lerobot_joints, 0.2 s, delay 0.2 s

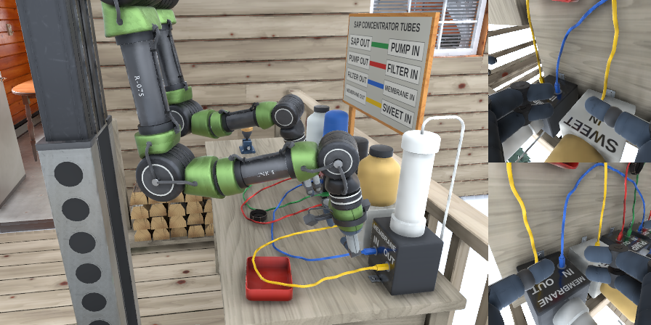R joints 20 0 106 1 -92 -111, 483 -273 165, 16 60 -79, -17 80 57, 30, tips 0 -24 130, 12 23 130, -12 23 130. L joints -34 5 100 -12 -95 -58, 481 -83 166, 21 -59 -78, 16 81 -56, 30, tips 0 24 130, 12 -23 131, -12 -23 131. Torso joints 756. Base. Camera 188 -975 621, 11 93 -36, 99 -13 -2
{"right_j1.pos": 19.9, "right_j2.pos": -0.2, "right_j3.pos": 106.4, "right_j4.pos": 1.3, "right_j5.pos": -92.4, "right_j6.pos": -111.5, "right_grip.pos": 24, "right_thumb_x.pos": 0.0, "right_thumb_y.pos": -24.2, "right_thumb_z.pos": 129.6, "right_index_x.pos": 11.5, "right_index_y.pos": 22.8, "right_index_z.pos": 130.5, "right_middle_x.pos": -11.5, "right_middle_y.pos": 23.2, "right_middle_z.pos": 130.5, "left_j1.pos": -33.9, "left_j2.pos": 5.1, "left_j3.pos": 100.2, "left_j4.pos": -12.0, "left_j5.pos": -94.6, "left_j6.pos": -58.0, "left_grip.pos": 24, "left_thumb_x.pos": 0.0, "left_thumb_y.pos": 24.2, "left_thumb_z.pos": 129.7, "left_index_x.pos": 11.5, "left_index_y.pos": -23.3, "left_index_z.pos": 130.8, "left_middle_x.pos": -11.5, "left_middle_y.pos": -23.3, "left_middle_z.pos": 130.7, "t1.pos": 755.7, "forward.pos": 0.0, "left.pos": 0.0, "turn_left.pos": 0.0}

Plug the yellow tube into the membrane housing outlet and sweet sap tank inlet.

{"done": true}
